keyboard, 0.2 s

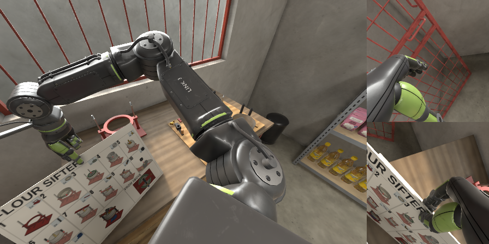R -340 388 242, 44 88 -18, -81 47 34, 0, tips 18 40 124, 23 53 125, 8 50 125, -10 42 56, -22 42 51. L -481 227 -188, -1 100 1, 93 1 -37, 96, tips 15 12 123, 21 -106 124, 4 -106 125, -13 -107 122, -28 -104 102. Base. Head -58 42. Camera 642, 0 67 74, 100 0 0

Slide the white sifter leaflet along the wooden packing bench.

R> a7 s11 q6
